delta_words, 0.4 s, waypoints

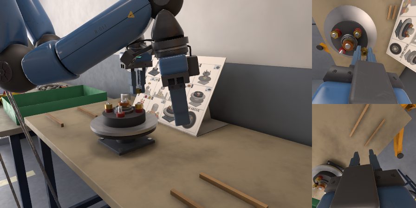R 49 154 470, 16 99 0, -6 1 -100, 31. L -65 166 794, 0 100 0, 88 -1 48, 20. Base. Camera 341, -1 26 96, 100 2 0

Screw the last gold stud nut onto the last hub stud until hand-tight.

R right 0 L left 45 down 7 near 70 ccw 6 close 20 B500500500
